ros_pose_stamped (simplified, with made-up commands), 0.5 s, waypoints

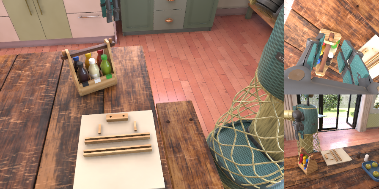R 726 -439 328, 0 -2 -100, -8 100 -2, 40. Camera 941 412 741, -27 -65 -71, -92 39 0
pose: {position: {x: 0.7256, y: -0.4387, z: 0.3279}, orientation: {x: 0.041, y: -0.999, z: 0.009, w: 0.002}}
gripper: {position: 0.0400}

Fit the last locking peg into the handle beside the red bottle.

pose: {position: {x: 0.7261, y: -0.4385, z: 0.3318}, orientation: {x: 0.041, y: -0.999, z: 0.011, w: 0.007}}
